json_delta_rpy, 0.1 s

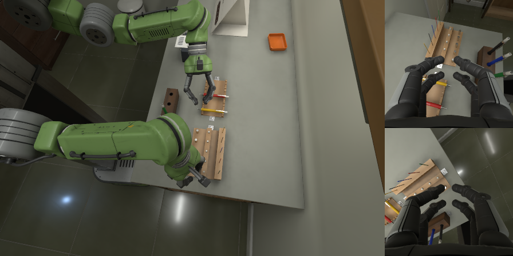R 520 -218 162, 11 -8 -99, -62 -79 0, 12, tips 18 -15 146, 18 14 147, -18 14 147, -18 -14 147. L 543 37 154, 9 -70 -71, -99 -13 0, 17, tips 19 16 147, 18 -17 147, -18 -17 147, -18 17 146. Base. Camera 561 -295 716, -7 37 -93, 100 6 -5

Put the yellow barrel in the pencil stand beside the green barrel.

{"left": {"position": {"x": 6.6, "y": 1.9, "z": -2.9}, "rotation": {"roll": 3.9, "pitch": 0.6, "yaw": 4.3}}}
